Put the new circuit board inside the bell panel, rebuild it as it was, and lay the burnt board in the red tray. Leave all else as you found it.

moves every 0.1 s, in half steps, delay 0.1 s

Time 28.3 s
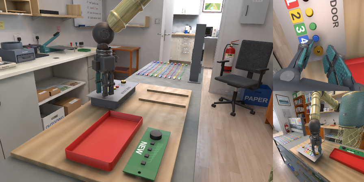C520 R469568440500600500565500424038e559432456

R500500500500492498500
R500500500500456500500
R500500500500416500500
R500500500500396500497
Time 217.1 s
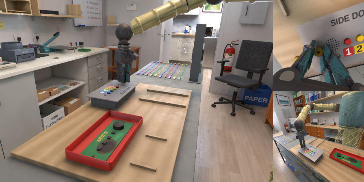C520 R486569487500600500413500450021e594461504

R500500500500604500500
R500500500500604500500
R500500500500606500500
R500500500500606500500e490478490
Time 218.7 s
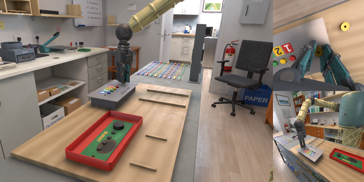C520 R486569487500600499587501550021e586444495

R500498500500598500500
R500498500500604500500
R500498500500608500500
R500498500500610500500
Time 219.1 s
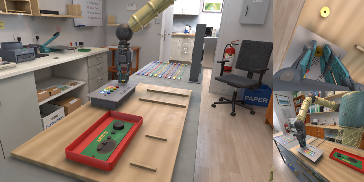C520 R486569487499600499597500477021e582439491

R500498500500610500500
R500498500500608498500
R500498500502576498500
R500498500502534500500
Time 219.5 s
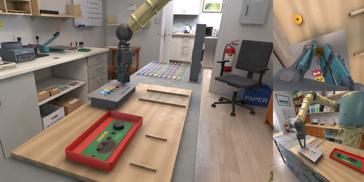C520 R486569487500600499552500414021e578434484

hold
R500498500500500500500
hold
R500498500500500500517
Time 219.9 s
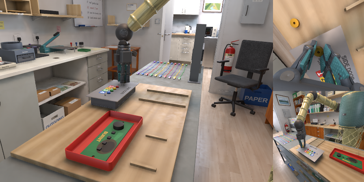C520 R486569487500600500545500411021e577432482

hold
R498498500
hold
R500500498500498500500
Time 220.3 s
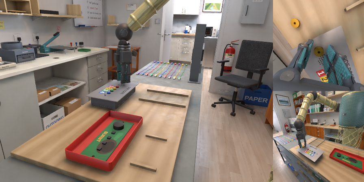C520 R486569487500600500545500411038e577432482

R500500498500466500500
R500498500500422500500
R502500502500398500500
R500500502500392500500
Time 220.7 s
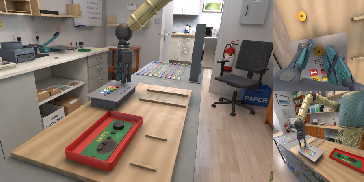C520 R486568487500600500575500434038e579435485

R500502498500390500500
R500500498500390500500
R502500498500390500500e517526523
R500498500500392500500
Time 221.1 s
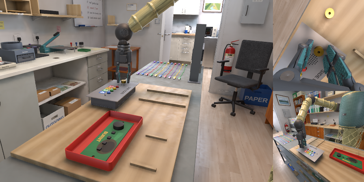C520 R486569487500600500599500510038e584442492

R500500500500394500500
R500502500500394500500
R500500500500394500500
R502500500500396500500
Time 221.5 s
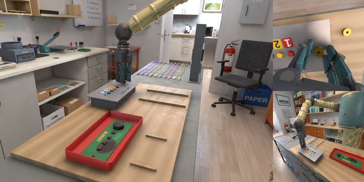C520 R486569487501600500562500578038e587447497

R500498498500396500500
R500500498498396500500
R500502500500396500500e508520511
R500500500500396500500
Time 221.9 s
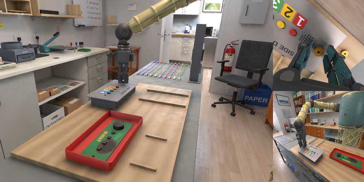C520 R486568487501600499489501599038e590453500

R500500498500394500500
R500500500500394500500
R500500500500396500500
R502500500500396500500
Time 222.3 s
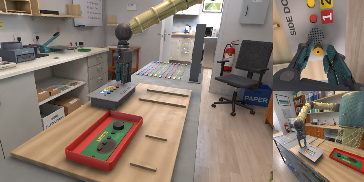C520 R486568487501600500422500562038e592457502

R502500498500396500500
R500498498500396500500
R498500498500396500500
R500500500500396500500
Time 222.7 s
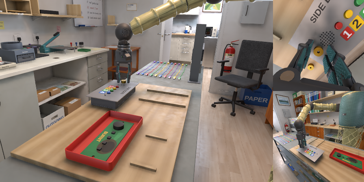C520 R486568487500600500401500489038e593460504

R500500500500396500500
R500500500500396500500
R500500500500396500500
R500500500500394500500
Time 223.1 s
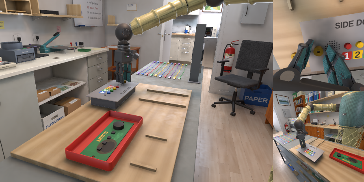C520 R486568487500600500437500422038e595464505

R500500498500398500500
R500498498500426500500
R500498500502468500500
R500500500
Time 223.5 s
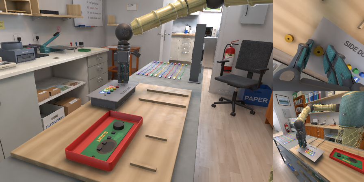C520 R486568487500600500494500400038e595466506

R500500498
R500500498500502500480
R500498500498500500500
R500498500498502500500
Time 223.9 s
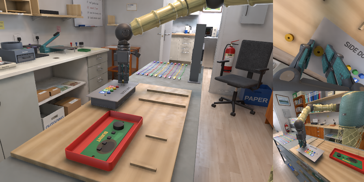C520 R486569487500600500495500400023e595466505

R500498500498532500500e500486498
R500498500500572500500e490472492
R500498500500598500495
R500498500500606500500
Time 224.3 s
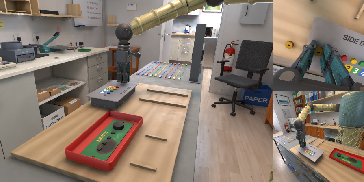C520 R486569487500600499461499408022e595463505

R500498500500604500500
R500498500500604500500
R500498500500604500500
R500498500500604500500
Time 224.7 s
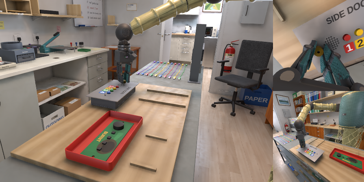C520 R486569487500600500407500463022e593460504

R500498500500606500500e490476490
R498498500500606500500
R498498500502604500500
R500498500502604500500
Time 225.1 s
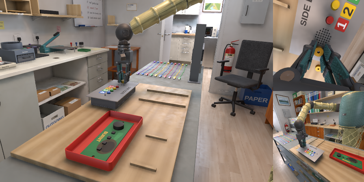C520 R486569487500600500408500539022e592456502

R500498500500604500500
R500498500500606500500
R500498500500606500500
R498498500500604500500e486470482
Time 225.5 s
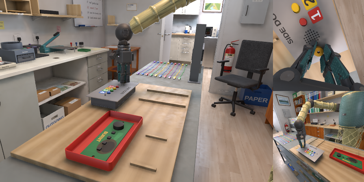C520 R486569487500600500463500593022e589452500

R498498500500604500500
R498498500502608500500
R500498500502610500500
R500498500500610500500
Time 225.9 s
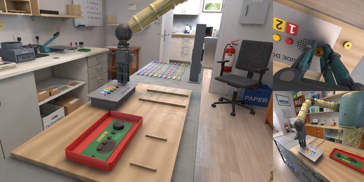C520 R486569487501600500540500592022e586447496

R500498500500608500500
R500498500502608500500
R498498500502610500500e478466468
R498498500500612500500
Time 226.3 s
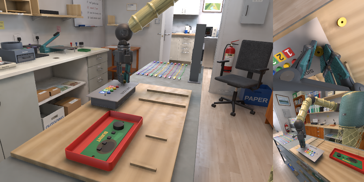C520 R486569487500600499594500534022e583441492

R498498500500610500500
R498498500502610500500
R498498500502610500500e474468458
R498498500500610500500
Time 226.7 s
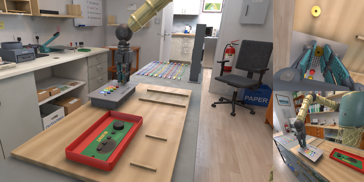C520 R486569487500600499588499453021e579435486

R498498500500604500500
R498498500502568500500
R498498500502526498500
hold
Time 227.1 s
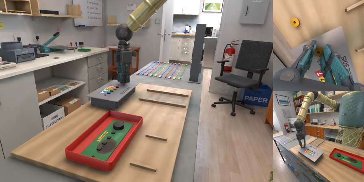C520 R486569487500600499546499411021e574430478

hold
R500498500500498502516
R500498498500492502500
R500500498500454500500e509508515
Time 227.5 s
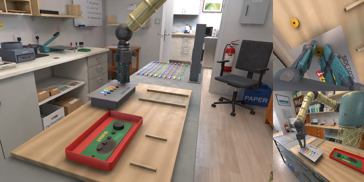C520 R486569487500600500546500411030e574430478

R500502498500412500500
R500502500500394500500
R502500500500390500500
R502498500500390500500e520526533
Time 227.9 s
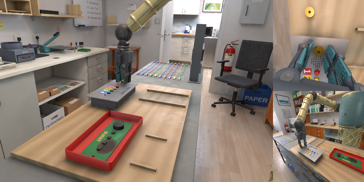C520 R486569487500600500589499455038e577434483

R500500498500390500500
R500500498500390500500
R500500502500392500500
R500502500500390500500
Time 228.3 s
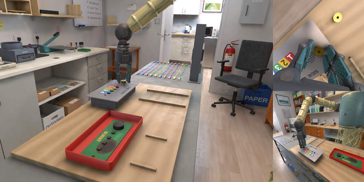C520 R486569487501600500593499536038e582440490

R500500500500390500500e514524520
R500500498500390500500
R500498500500390500500
R500500500500392500500
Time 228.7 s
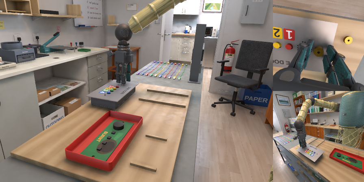C520 R486569487500600500538500593038e586446495

R502502500500396500500
R500500498500396500500
R500500498500394500500
R500500500500396500500
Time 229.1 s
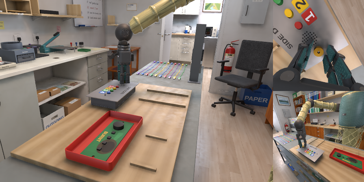C520 R486569487500600500460500592038e589451499

R500500500500396500500e510512508
R500500498500396500500
R500498498500396500500
R500500500500396500500
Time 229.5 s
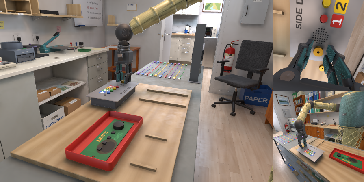C520 R486569487500600500407500537038e591455501

R500500500500396500500
R500500500500396500500
R500500498500396500500
R500498498500396500500
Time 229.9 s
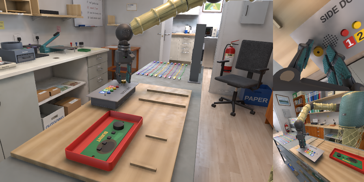C520 R486569487500600500408499461038e593459503

R500500500500396500500
R500500500500396500500e512530510
R502500500500394500500
R500500500500408500500e507528507
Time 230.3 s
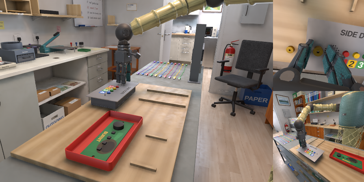C520 R486569487500600499463499407038e595464505

R500500498502448500500
hold
R500500500500498500500
R500500500
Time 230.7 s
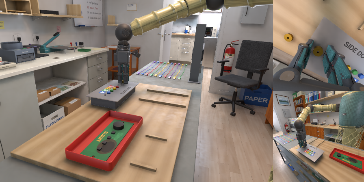C520 R486569487500600500495500400038e596467506

hold
R500500498500500500481
hold
R500498500500514500500
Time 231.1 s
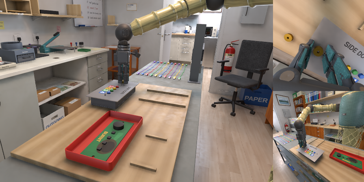C520 R486569487500600499495499400026e596468506

R500498498500552500500
R500498498502588500500e493476493
R500498498502602500494
R500498498500604500500
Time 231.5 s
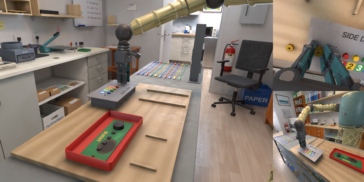C520 R486569487500600500452500412022e595466505

R500498498500606500500
R500498500500604500500
R500498498500604500500
R500498498500606500500e493482493
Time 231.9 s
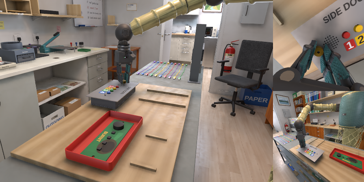C520 R486569487500600500404500472022e594462504

R500498498500604500500
R500498498500604500500
R500498498500604500500
R500498498500604500500
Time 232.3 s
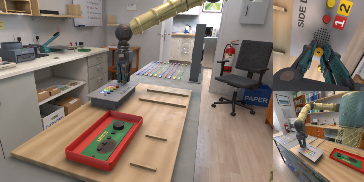C520 R486569487501600500412501548022e592459503

R500498498500606500500
R500500498500604500500e490474488
R500500498500604500500
R500500498502604500500
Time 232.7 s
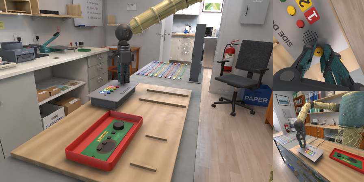C520 R486569487500600499471501596022e591455501

R500498498502606500500
R500498498500606500500
R500498498500606500500
R500498498500604500500
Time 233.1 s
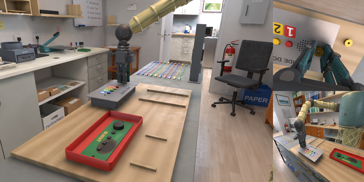C520 R486569487500600500548500588022e588450498

R500498498500604500500
R500498498500608500500
R500498498500610500500
R500498498500610500500e481466473
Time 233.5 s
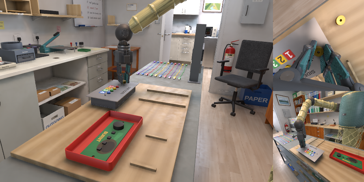C520 R486569487500600499596500527022e586446495

R500498498500610500500
R500498498502610500500
R500498498502608500500
R500498498500608500500e475470464
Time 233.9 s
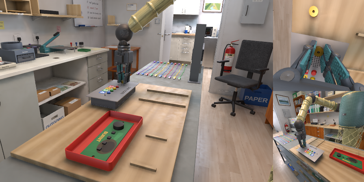C520 R486569487500600500585500448022e582439490

R500498498500596500500e472468459
R500498498500556500500
hold
R500498498500502500500
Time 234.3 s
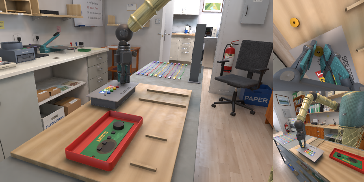C520 R486569487500600499545500411022e577433483

hold
hold
R500498498500498500516
hold
